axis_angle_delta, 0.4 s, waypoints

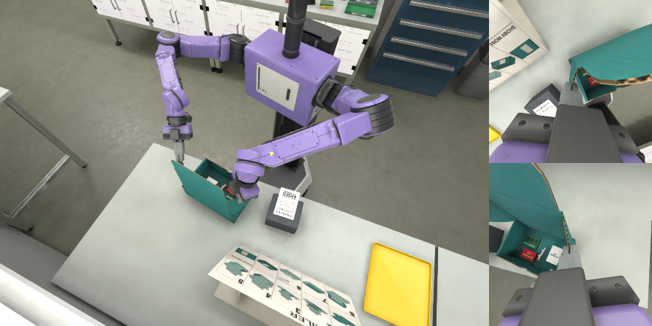R 585 -99 194, 51 39 -76, 61 -79 0, 2. L 565 181 195, 15 -7 -99, -45 -89 0, 2. Base. Camera 792 407 958, -38 -34 -86, -64 77 -2

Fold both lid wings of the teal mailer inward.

right position: -1.6 1.9 -0.5; rotation: 0.04 -0.17 -0.98 18.9; gripper: 0.0
left position: -1.2 -1.7 -0.5; rotation: -0.03 -0.19 0.98 19.1; gripper: 0.0
base: 0.0 0.0 0.0
